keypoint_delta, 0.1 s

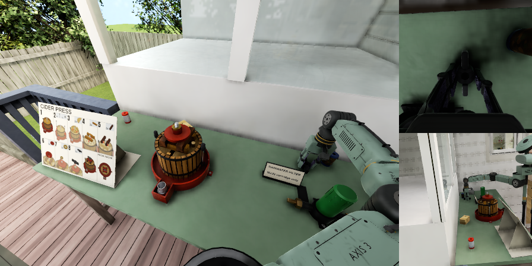R 504 550 433, 0 100 0, 92 0 -40, 36. Base. Head 22 40. Camera 1354, 0 64 77, 100 0 0

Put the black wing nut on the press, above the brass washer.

R499488500509500496491500504 B500500500 E499500
